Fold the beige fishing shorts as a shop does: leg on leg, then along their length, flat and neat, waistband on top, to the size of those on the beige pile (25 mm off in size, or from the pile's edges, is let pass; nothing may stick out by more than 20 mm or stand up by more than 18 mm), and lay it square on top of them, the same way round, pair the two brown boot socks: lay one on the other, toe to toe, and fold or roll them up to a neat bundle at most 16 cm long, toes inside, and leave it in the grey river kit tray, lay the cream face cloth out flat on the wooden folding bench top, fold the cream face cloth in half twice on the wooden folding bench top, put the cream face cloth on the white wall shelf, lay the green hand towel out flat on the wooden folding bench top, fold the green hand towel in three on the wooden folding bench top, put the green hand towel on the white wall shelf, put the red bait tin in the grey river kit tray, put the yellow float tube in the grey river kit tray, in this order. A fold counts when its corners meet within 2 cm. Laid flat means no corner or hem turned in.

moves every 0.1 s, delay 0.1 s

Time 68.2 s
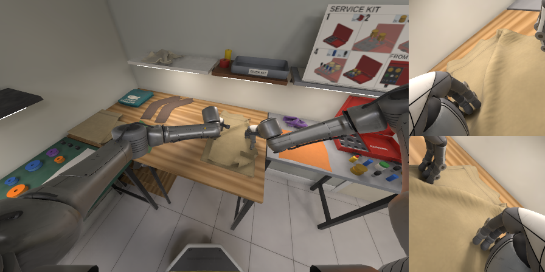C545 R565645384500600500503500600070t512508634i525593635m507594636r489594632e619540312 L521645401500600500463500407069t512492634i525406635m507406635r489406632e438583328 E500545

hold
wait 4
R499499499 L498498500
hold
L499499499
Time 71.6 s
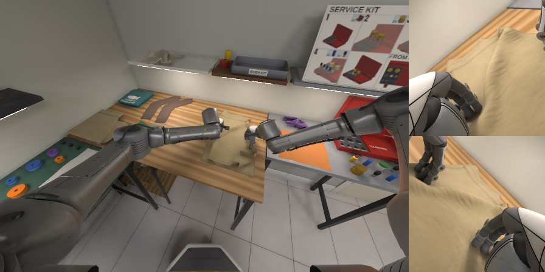C545 R565647384500600500503500600057t512513634i525587636m506586635r489583632e619542313 L521647402500600501463501407057t513486634i525413635m507414635r489416632e438584328 E500545

Ri500495500m500496500r500494500 Li500505500m500505500r500505500
Rt501505500i500495500m500496500r500494500 Lt501495500i500505500m500505500r500506500
Rt501505500i500494500m500496500r500494500 Lt501495500i500505500m500505500r500506500
Rt501505500i500494500m500496501r500494500 Lt501495500i500506500m500505500r500506500
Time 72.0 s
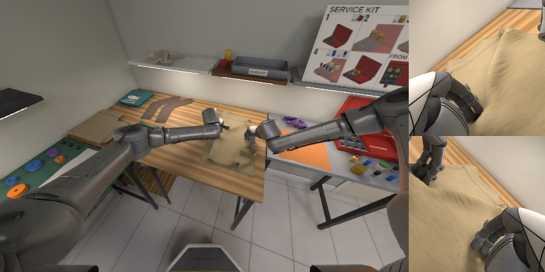C545 R565647384499600500503500600051t513516634i525583636m507582635r489576632e619542313 L521647402500600501463501407049t513483634i525417636m507418635r489423632e438584328 E500545

Rt501506500i499494500m500496501r500494500 Lt501495500i500506500m500505500r500506500
Ri499494500m500495500r500494500 Lt501495500i500506500m500505500r500506500
Rt501506500i500493500m500494500r500494499 Lt501495500i500506500m500505500r500506500
Rt501506500i500493500m500494500r500494499 Lt501495500i500507500m500505500r500506500
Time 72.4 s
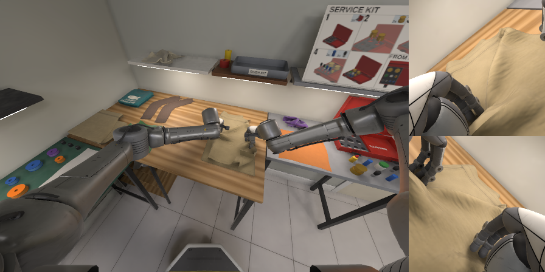C545 R565647384499600500503500600042t513520634i525578636m507578636r489568632e619542313 L521647402500600501463501407040t514479634i525422636m507423635r489430632e438584328 E500545

Rt501506500i500492499m500495500r500494500 Lt501494500i500507500m500505500r500506500
Rt501507500i499492499m500494500 Lt501494500i500508499m500505500r500506499
Rt501507500i500492500m500494500r500495500 Lt501494500i499508499m500505500r500507499
Rt501507500i500494500m500494500r500494500 Lt501493500i499508499m500505500r500506500
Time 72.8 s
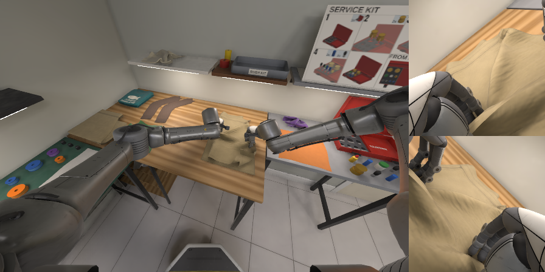C545 R565647384499600500503500600029t514525635i525569636m507570636r489561632e619542313 L521647402500600501463501407028t514474635i526430636m507430635r489438632e438584328 E500545

Rt501508500i500493500m500494500r500494500 Lt501493500m500505500r500505500
Rt501508499i499492499m500494499r500494500 Lt501493500i500506500m500505500r500505500
Rt501509499i499492499m500494499r500495499 Lt501492500i500506500m500505500r500506500
Rt501508499i500492499m500494499 Lt501492500i500506500m500506500
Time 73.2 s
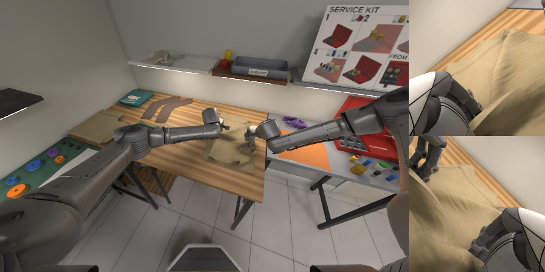C545 R565646384499600500503500600018t515530635i525564636m507565636r489555632e619542313 L521647402500600500463500407018t515470635i525435636m507436636r489444632e438584328 E500545

Rt501507500i500492499m500495500 Lt502491499i500507499m500506500
Rt500502499i500495499m500495500 Lt501496499i499508499m500506500
Ri499498499m500495500 Li499508499m499507499
Rm499494499 Li499508499m499507499
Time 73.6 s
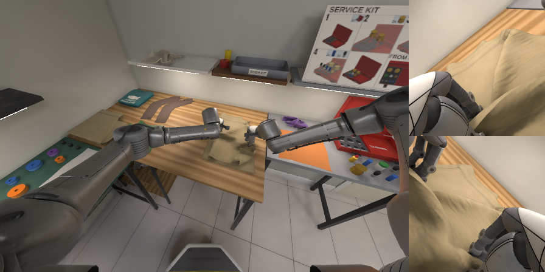C545 R565646384499600500503500600010t516533635i526559637m507560636r489552631e619542313 L521647402500600500463500407010t515467636i526440636m507441636r489447632e438584328 E500545

Rt501505499i499497499m499498499 Lt501491498i499505498m499503498
Rt502522493i497487495m499494496 Lt503473491i497513494m499507496
Rt505538484i495479490m499490494 Lt506457482i495520490m499511493
Rt506545478i494474487m499487493 Lt507449475i494524487m499514493
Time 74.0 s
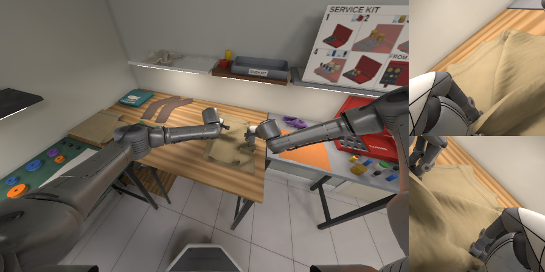C545 R565646384499600500503500600008t516534634i525558636m506558635r489552631e619542313 L521647402500600500463500407007t515468635i525446636m506444635r489448632e438584328 E500545

Rt506543478i494476487 Lt507451475
Rt506543478i492477488 Lt507452475r500502499
Rt506543477i493475487m501486493 Lt507452475i493527486m502514492
Rt506543478i494474487 Lt507452475
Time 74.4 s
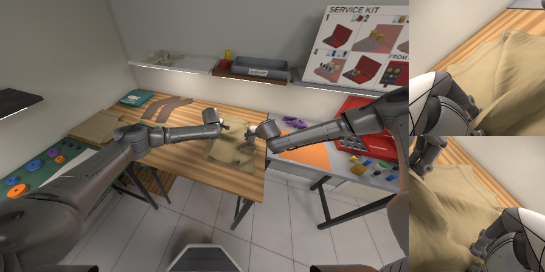C545 R565646384499600500503500600004t516537634i526557636m505558635r489553632e619542313 L521646402500600500463500407004t516465635i525444636m503445635r489447632e438584328 E500545

Rt506543478i493474487m500485493 Lt507452475
Rt506544477i493473487 Lt507452475
Rt506544477m497484493 Lt507452475m504514493
Rt506545476i493473486 Lt507452475
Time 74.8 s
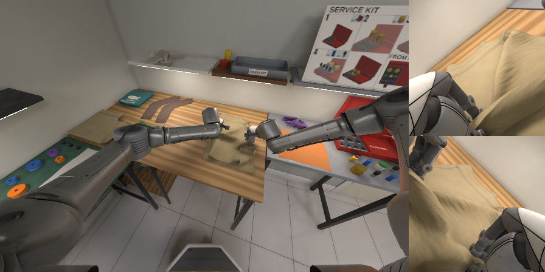C545 R565646384499600500503500600004t516537634i525556636m509557636r489554632e619542313 L521646402500600500463500407004t516465635i526444636m502445635r489448632e438584328 E500545

Rt506545476i493473486 Lt507452475
Rt506546476 Lt507452475
Rt506546476 Lt507452475
Rt506546476 Lt507452475
Rt506546476 Lt507452475
Rt506546476 Lt507452475
Rt506546476 Lt507452475
Rt506546476 Lt507452475
Rt506546476 Lt507452475
Rt506546476 Lt507452475
Rt506546476 Lt507452475
Rt506546476 Lt507452475
Rt506546476 Lt507452475
Rt506546476 Lt507452475
Rt506546476 Lt507452475
Rt506546476 Lt507452475
Rt506546476 Lt507452475
Rt506546476 Lt507452475
Rt506546476 Lt507452475
Rt506546476 Lt507452475
Rt506546476 Lt507452475
Rt506546476 Lt507452475
Rt506546476 Lt507452475
Rt506546476 Lt507452475
R501501498t506546476 L498501499t507452475
R501499498t506546476 L498498499t507452475
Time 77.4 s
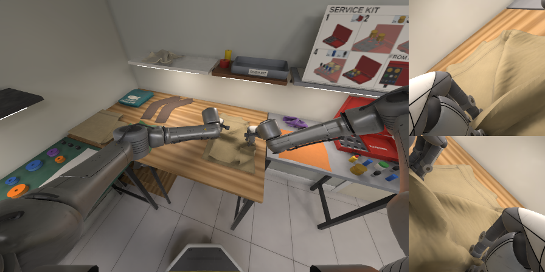C545 R565646384499600500503500600004t516536634i525556636m502556636r488552631e619542313 L521646402500600500463500407004t516465635i526444636m502445635r489448632e438584328 E500545

R500495499t506546476 L499494499t507452475
R500490498t506546476e498491501 L499489499t507452475
R500486498t506546476i493472486e497487501 L498486499t507452475
R499485499t506546476m504485492 L498485499t507452475
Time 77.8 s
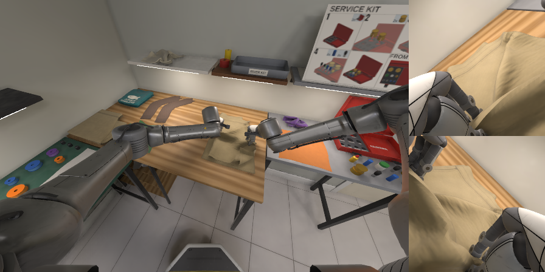C545 R565644383499600500503500600004t516536634i525556636m502556636r488552631e619538312 L521644401500600500463500407004t516464635i526444636m502445636r489448632e437582328 E500545

R499486499t506546476 L499485499t507452475
R500486499t507547476 L499485499t507452475
R500486499t507547476 L499486499t507452475
R500486499t507547476 L499486499t507452475e500490503
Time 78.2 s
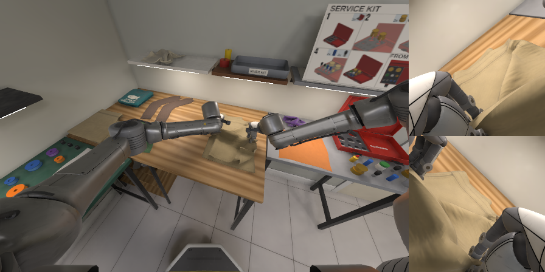C545 R565638384499600500503500600004t516536635i525555636m502556636r488552631e619535311 L521638402500600500463500407004t516464635i526444636m502445636r489448632e436580329 E500545

R499486498t507547475 L499486499t507452475
R499486499t507547475m503484491 L498486499t507452475
R499488499t507547475 L499488498t507452475
R499490499t507547475i492472485 L499490499t507452475
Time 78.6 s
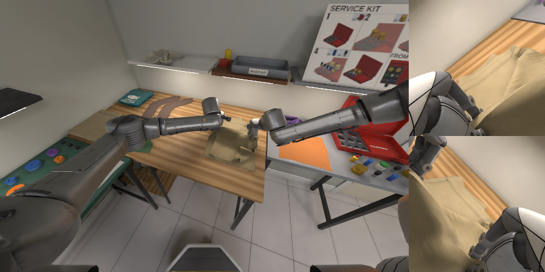C545 R565633384499600500503500600004t516536635i525555636m504556636r489553632e620531310 L521633402500600500463500407004t516464635i526444636m502445636r489448632e435576330 E500545

Rt507547475m497483491 L499493499t507452475
R500497499t507548475 Lt507452475
Rt507548475 Lt507452475
Rt507548475 Lt507452475
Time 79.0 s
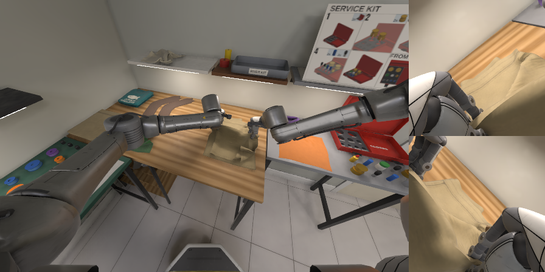C545 R565630384500600500503500600003t516536635i526555636m508556637r489554632e620529310 L521630401500600500463500407004t516464635i526444636m502445636r489448632e435575331 E500545

Rt507548475 Lt507452475
Rt507548475 Lt507452475
R499498498t507548475 L499498499t507452475
R499493498501500500500t507548475 L499494499501500499500t507452475
R499487499502500500500t507548475 L498488499t507452475
R499480498503500500500t507548475m497482491 L498480498502500499500t507452475
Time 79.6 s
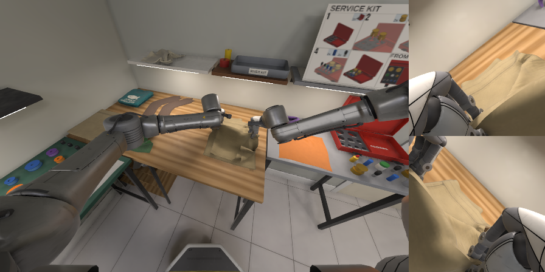C545 R565629383499600501503499600003t516536635i526555636m508557637r489554632e620528309 L521629401500600501463501407004t516464635i526444636m502445636r489448632e434575330 E500545

R499476498503500499500t507548475e502486495 L498475498503500499500t507452475
R499473498503500499500t507548474e501484495 L498473498503500499500t507453475
R500473498503500500500t507548474e501485494 L498473498503500499500t507453475
R499474497503500500500t507548474 L498473498503500499500t507453475
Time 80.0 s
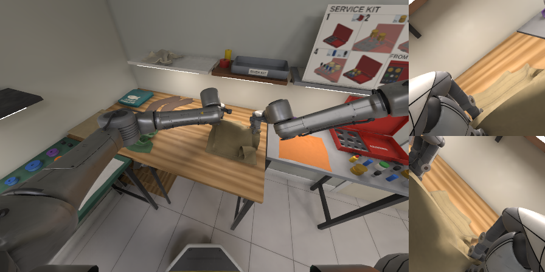C545 R565618383500600506504494600003t516536635i526555636m506556637r489554632e623522305 L521618401502600506463506407004t516464635i526444636m502444636r489448632e431570331 E500545

R499473497504500500500t507548474 L498473498503500498500t507453475
R499473497504500500500t507548474m499482490 L498473497503500498500t507453475
R499473498503499499500t507548474 L498473497503500499500t507453475e496487502
R500474497503499499500t507548474 L498473498503500499500t507453475e497487502
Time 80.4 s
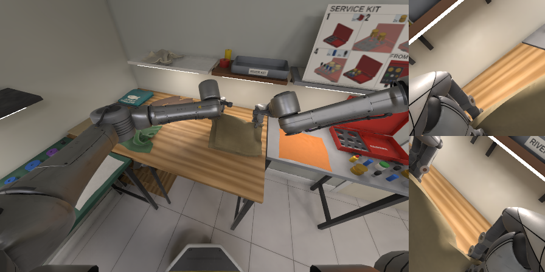C545 R565608383500599511504489599003t516536635i526555636m506556637r489554632e624518302 L520608401504599510463510408004t516464635i526444636m502444636r489448632e429567332 E500545

R499473497503500500500t507548474 L498473498504500499500t507453475e497488502
R499474496504500500500t507548474 L498474497504500498500t507453475
R499473496506499500500t507548474 L497473496505500498500t507453475
R499474495506499500500t507548474e504492491 L497474495506500498500t507453475
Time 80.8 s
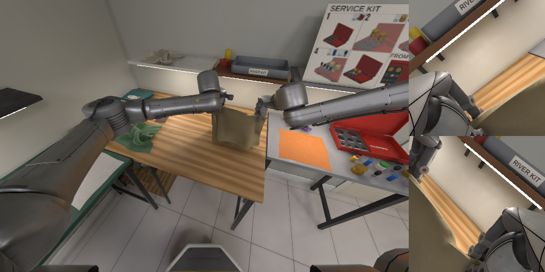C545 R565597382500599517503483599003t516536635i526555636m507556637r489554632e626513297 L520597401506599515463516409004t516464635i526444636m502444636r489448632e427562332 E500545

R498473495506500499500t507548474 L497474495506500498500t507453475
R497474494506500499500t507548474 L496474494505500497500t507453475
R497474493506499500500t507548475 L496474494505500497500t507453475
R498474492506499500500t507548475 L496474493506500498500t507453475
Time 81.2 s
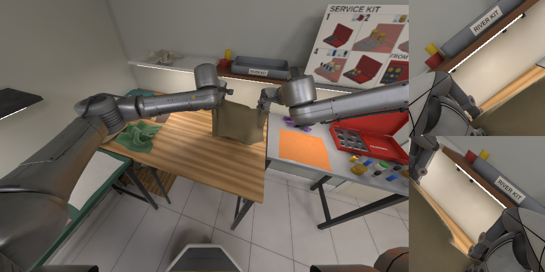C545 R564585381500596527502473596003t516536635i526555636m507556637r489554632e630510291 L519585399510596524464526411003t516463635i526443637m502444636r489448632e422559332 E500545

R498474492506499500500t507548474 L496474492506500498500t507453475e494492500
R497474492506499500500t507548474 L496474492506500497500t507453475e494491500
R497474491506499500500t507548474 L495474492506500497500t507454475m504516491
R497474491506499499500t507548474 L495474492506500498500t507454475i492529485
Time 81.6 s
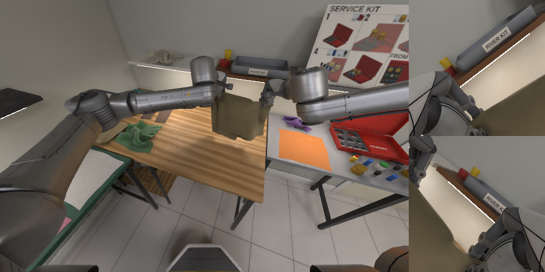C545 R563575378500594535501465594003t516537635i526556636m507557638r489554632e632508286 L518575396513593533465536413003t516463635i526443637m502443637r489448632e419556332 E500545

R497476491506499499500t507547475e503495491 L496476491505500498500t507454475
R497480493505499500500t507547475e501495493 L496479493504500498500t507454475m501517490
R498485494504499500500t507547474 L496485495503500499500t507454475
R498491496t507547475 L497491497502500499500t507454475
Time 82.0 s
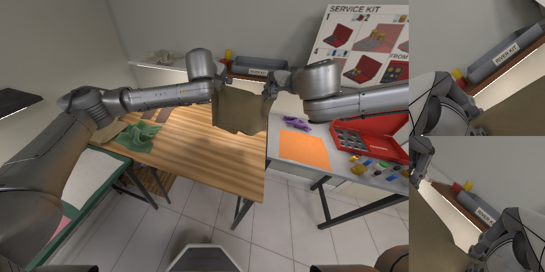C545 R563567376499591541500459591003t516537635i526556636m507557638r489554632e633506283 L517567394515591538466541416003t516462635i526443637m506443637r489447632e417554332 E500545

Rt507547475 Lt507454475
Rt507547475 L499499499t507454475m499518490
Rt507547475 Lt507454475
Rt507547475 Lt507454475
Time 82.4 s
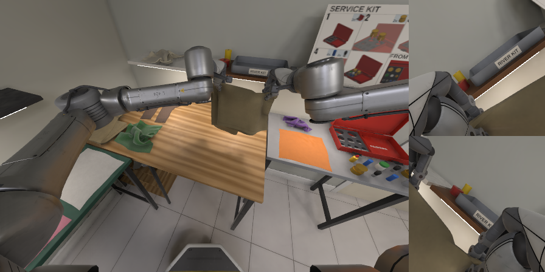C545 R562565376500591542500458591003t516537635i526556636m507557638r489554632e634506282 L517565394516591539466542416003t516462635i526443637m507443637r489446632e416553331 E500545

Rt507547475 Lt507454475
Rt507547475 Lt507453475
Rt507547475 Lt507453475
Rt507547475 Lt507453475
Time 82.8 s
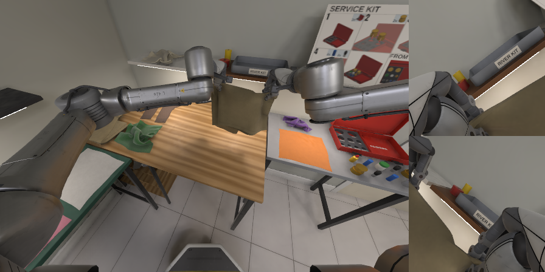C545 R562566376500591542500458591003t516537635i526556636m507557638r489554632e634506282 L517565394516591539466542416003t516462635i526443637m507443637r489446632e416553332 E500545

Rt507547474 Lt507454475
Rt507547474 Lt507454475
Rt507547475 Lt507454475
Rt507547475 Lt507454475i492530485
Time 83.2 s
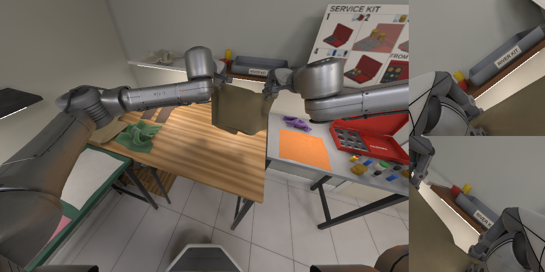C545 R562566376500591542500458591003t516537635i526556636m507557638r489554632e634506282 L517565394516591539466542416003t516462635i526443637m507443637r489446632e417553332 E500545

Rt507547475 Lt507454475
Rt507547475 Lt507454475
Rt507547475 Lt507453475
Rt507547475 Lt507453475
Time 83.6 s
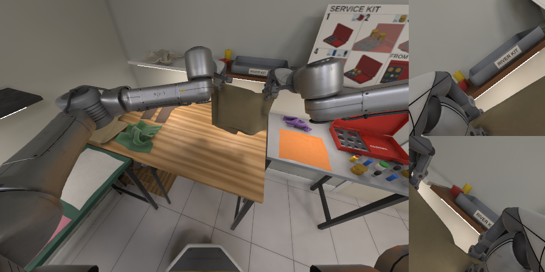C545 R562566376500591542500458591003t516537635i526556636m507557638r489554632e634506282 L517565394516591539466542416003t516462635i526443637m507443637r489446632e417553332 E500545

Rt507547475 Lt507453475
Rt507547475 Lt507453475
Rt507547475 Lt507453475
Rt507547475 Lt507453475
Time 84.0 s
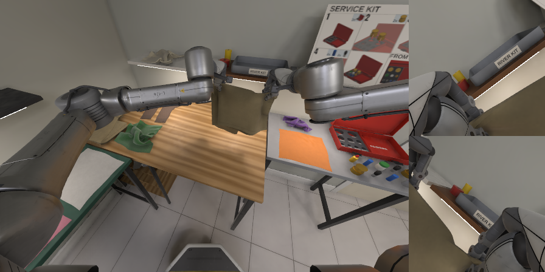C545 R562566376500591542500458591003t516537635i526556636m507557638r489554632e634506282 L517565394516591539466542416003t516462635i526443637m507443637r489446632e417553332 E500545

Rt507547475 Lt507453475
Rt507547475 Lt507453475
Rt507547475 Lt507453475
Rt507547475 Lt507453475i492530485
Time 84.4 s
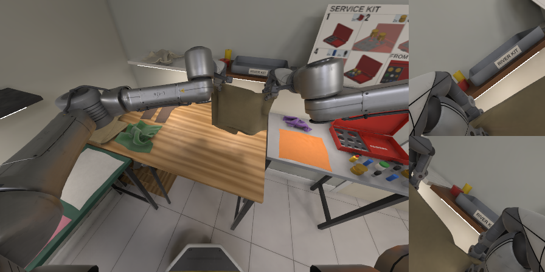C545 R562566376500591542500458591003t516537635i526556636m507557638r489554632e634506282 L517565394516591539466542416003t516462635i526443637m507443637r489446632e417553332 E500545

Rt507547475 Lt507453475
Rt507547475 Lt507453475
Rt507547475 Lt507453475
Rt507547475 Lt507453475
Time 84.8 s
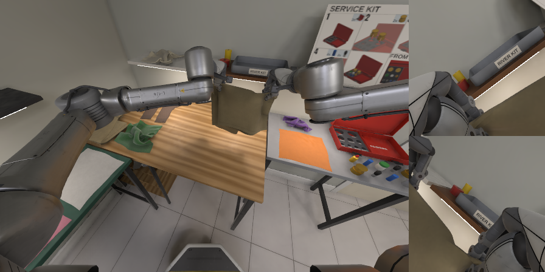C545 R562566376500591542500458591003t516537635i526556636m507557638r489554632e634506282 L517565394516591539466542416003t516462635i526443637m507443637r489446632e417553332 E500545

Rt507547475 Lt507453475
Rt507547475 Lt507453475
Rt507547475 Lt507453475
Rt507547475 Lt507453475
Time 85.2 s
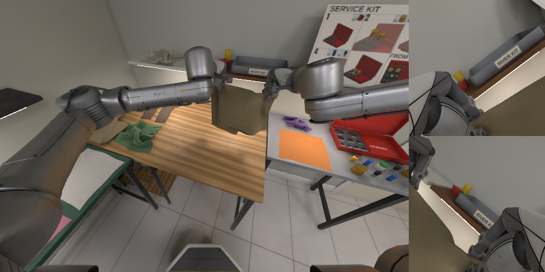C545 R562566376500591542500458591003t516537635i526556636m507557638r489554632e634506282 L517565394516591539466542416003t516462635i526443637m507443637r489446632e417553332 E500545

Rt507547475 Lt507453475
Rt507547475 Lt507453475
Rt507547475 Lt507453475
Rt507547475 Lt507453475
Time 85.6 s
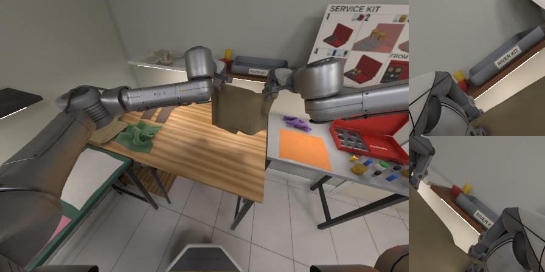C545 R562566376500591542500458591003t516537635i526556636m507557638r489554632e634506282 L517565394516591539466542416003t516462635i526443637m507443637r489446632e417553332 E500545

Rt507547475 Lt507453475
R500498498501500500500t507547475 L498498498502499499500t507453475
R499497498503500500500t507547475 L498498498505499498500t507453475
R499497498505500500500t507547475 L498498497509498497500t507453475
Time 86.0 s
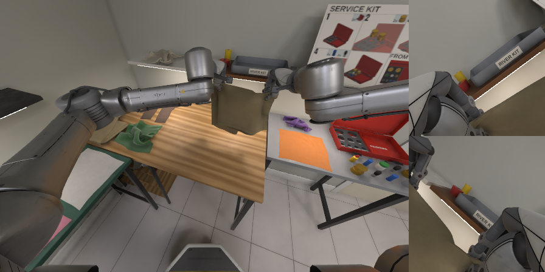C545 R563565376500590544500456590003t516537635i526556636m507557638r489554632e634507282 L517565394517589542468545417003t516462635i526443637m507443637r489446632e416555331 E500545

R499496498506500500500t507547475 L498497497513497496500t507453475
R500496498507500500500t507547475 L498497497515497496500t507453475
R500495497507500500500t507547475 L498497497515496496500t507453475e500519497
R499496497507500500500t507547475 L499497497515496495500t507453475
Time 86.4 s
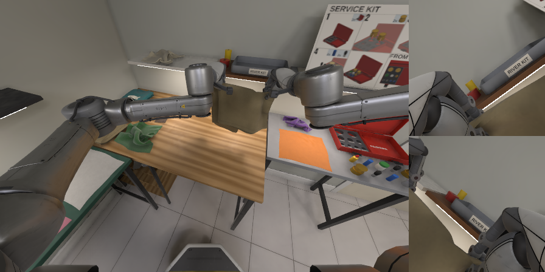C545 R563564376500586551500449586003t516537635i526556636m507557638r489554632e635509282 L517564394519580557473560425003t516462635i526443637m508442638r489446633e416561331 E500545

R499496498508500500500t507547475 L499497497516496495500t507453475
R499496498508500500500t507547475 L498499497516497495500t507453475
R500496498507500500500t507547475 L498498497515497495500t507454475e502519496
R499496497506500500500t507547475 L498498497513497496500t507454475
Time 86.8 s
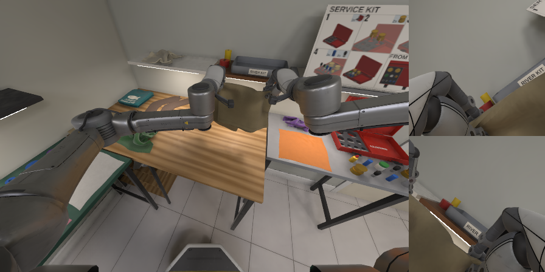C545 R563563376500580560500440580003t516537635i526556636m507557638r489555632e636512282 L517563394520564574482577439003t516462635i526443637m508442638r489446633e416570329 E500545

R499497497505500500500t507547475 L499498498510497497500t507454475
Rt507547475 L499498499507499498500t507454475
Rt507547475 L499499499t507454475m497520489
Rt507547475 Lt507454475
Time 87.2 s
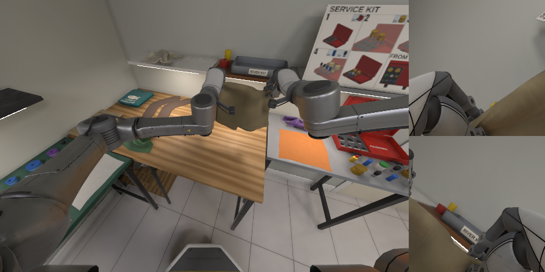C545 R563562376500577564501436577003t516538635i526556636m507557638r489555632e637513282 L517562394520553582487585449003t516462635i526443637m508442638r489446633e417574328 E500545

Rt507547475 L498499499t507454475
Rt507547475 Lt507454475
R499497498t507547475 Lt507454475
Rt507547475 Lt507453475
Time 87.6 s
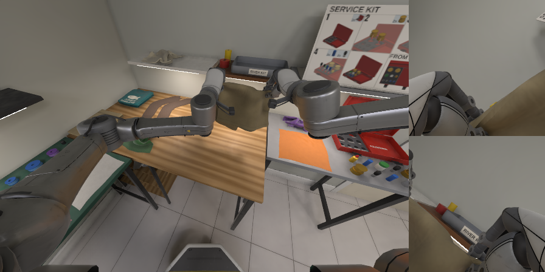C545 R563562376500577564501436577003t516538635i526556636m507557638r489555632e637513282 L517562394521553582487585449003t516462635i526443637m508442638r489446633e417575328 E500545

Rt507547475e499501499 Lt507453475e501500502
R499498499501499499500t507547475e499504498 Lt507453475e501502502
Rt507547475e500506497 L499498499t507454475e502504502
Rt507547475e500507497 L499497499t507453475e502504503
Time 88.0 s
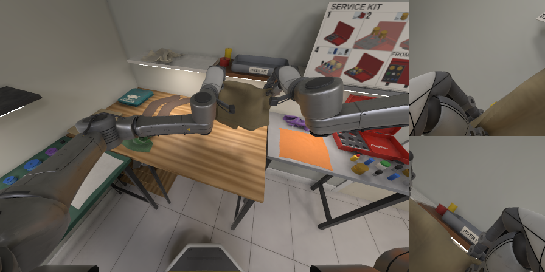C545 R563560376500577564500436577003t516538635i526556636m507557638r489555632e637511282 L517560394520553582487585449003t517461635i526443637m508442638r489446633e417573328 E500545

Rt507547475e499509496 Lt507453475e502506503
Rt507547475e499511495 L498497498t507453475e502507503
R499497498t507547475e500513494 Lt507453475e502507503
Rt507547475e500513494 Lt507453475e502507503
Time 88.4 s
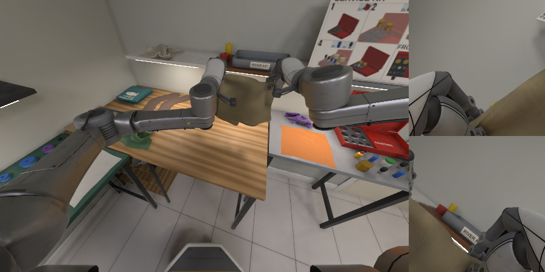C545 R563553376500577564500436577003t516538635i526556636m507557638r489555632e637508279 L517553394520553582487585448003t517461635i526443637m508442638r489446633e418568330 E500545

Rt507547475e499513495 Lt507453475e503508503
Rt507547475e499513496 Lt507453475e503508503
Rt507547475e499513496 Lt507453475e502507503
Rt507547475e498513496 Lt507453475e502507503
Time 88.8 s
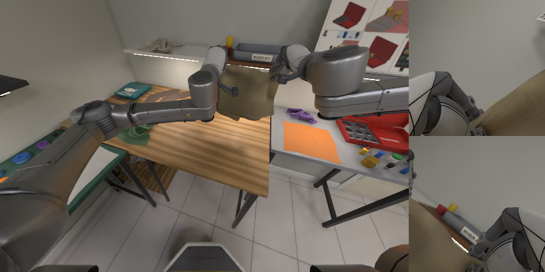C545 R563545376500577564500436577003t516538635i526556636m507557638r489555632e637505276 L517545394520553582487585448003t517461635i526443637m508442638r489446633e418563331 E500545

Rt507547475e498514496 Lt507453474e503508503
Rt507547475e498514496 Lt507453474e503508502
Rt507547475e498514496 Lt507453474e503508502
R499499498t507547475e498514497 L499499499t507453474e502507502
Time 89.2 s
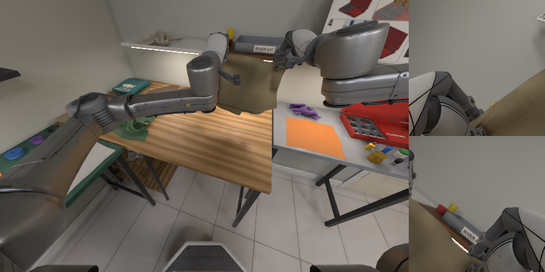C545 R563536376500577564500436577003t516538635i526556636m507557638r489555632e636502274 L517536394520553582487585448003t517461635i526443637m508442638r489446633e419557332 E500545

Rt507547475e498511498 Lt507453474e502506501
Rt507547475e498508499 Lt507453474e502505501
Rt507547475 L498499498t507453474
Rt507547475e499504501 Lt507453474e501503500
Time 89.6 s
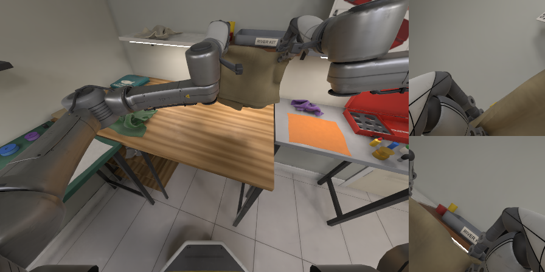C545 R563530376500577564500436577003t516538635i526556636m507557638r489555632e636500272 L517529394520553582487585448003t517461635i526443637m508442638r489446633e420553333 E500545

Rt507547475 Lt507453474
Rt507547475 Lt507453474
Rt507547475 Lt507453474
Rt507547475 Lt507453474
Rt507547475 Lt507453474
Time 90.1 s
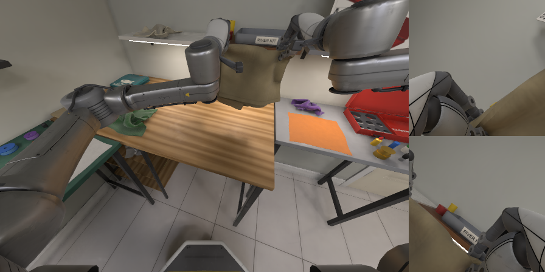C545 R563529376500577564500436577003t516538635i526556636m507557638r489555632e636501272 L517529394520553582487585449003t517461635i526443637m508442638r489446633e420553333 E500545

Rt507547475 Lt507453474
Rt507547475 Lt507453474
Rt507547475 Lt507453474 B502505504
Rt507547475 Lt507453474 B508516515
R496499500500500500500t507547475 Lt507453474 B515530528
Rt507547475 Lt507453474 B520540537
